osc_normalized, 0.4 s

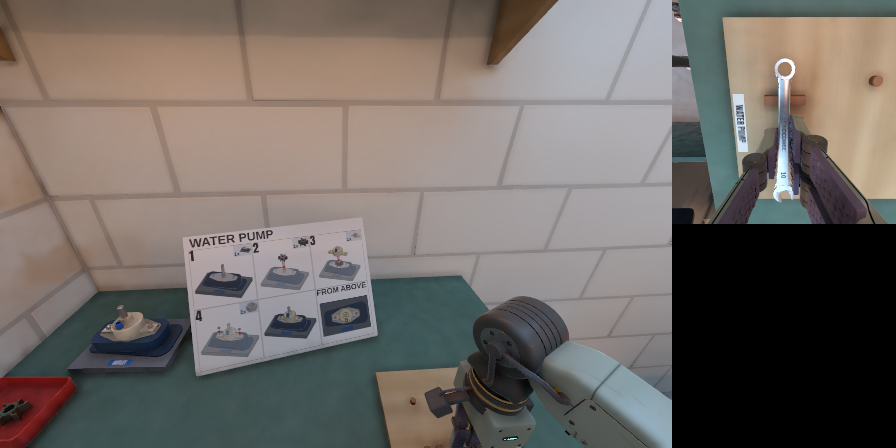R 443 -215 61, 0 0 -100, 100 2 0, 10. Base. Camera 248 -3 544, 90 -3 -44, -4 -100 0

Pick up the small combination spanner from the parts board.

[0.000, 0.000, 0.000, 0.000, 0.000, 0.000, 0.99, 0.000, 0.000, 0.063]
